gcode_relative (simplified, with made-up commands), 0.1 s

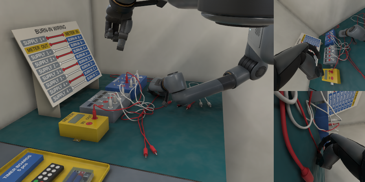R 449 -294 6, -7 -72 -69, 93 -30 22, 0, tips 17 36 108, 25 60 110, 6 44 75, -13 40 67. L 501 100 293, 17 -1 -99, -48 87 -9, 7, tips 17 -30 108, 25 -63 109, 6 -44 75, -13 -40 66. Base. Camera 252 762 424, 26 -90 -35, -96 -28 0

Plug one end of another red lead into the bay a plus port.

T1 G91 G1 X0.1 Y0.1 Z5.2 A0.0 B0.0 C0.0 S0.1
T1 M100 (thumb) 1.0 2.4 -0.9
T1 M100 (index) 0.9 2.5 -1.6
T2 G91 G1 X0.0 Y0.0 Z0.0 A0.0 B0.0 C0.0 S7.5
